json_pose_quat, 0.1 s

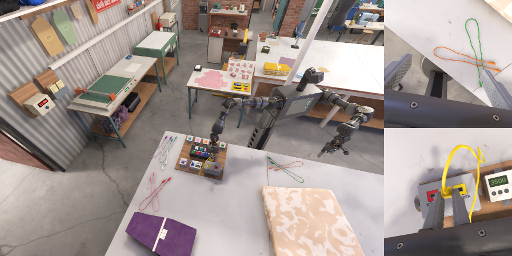R 277 -847 1080, 49 -21 -84, -50 -86 -7, 14. L 541 28 1211, 0 0 -100, 0 -100 0, 110. Base. Camera 994 -1199 2391, -64 16 -75, 25 97 -1
{"right": {"position": [0.277, -0.847, 1.080], "rotation": [0.038, 0.925, -0.258, 0.276], "gripper": 0.014}, "left": {"position": [0.541, 0.028, 1.211], "rotation": [0.000, -1.000, 0.000, 0.000], "gripper": 0.110}, "base": [0.000, 0.000, 0.000]}

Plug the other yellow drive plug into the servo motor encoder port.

{"right": {"position": [0.282, -0.863, 1.041], "rotation": [0.076, 0.920, -0.242, 0.300], "gripper": 0.000}}
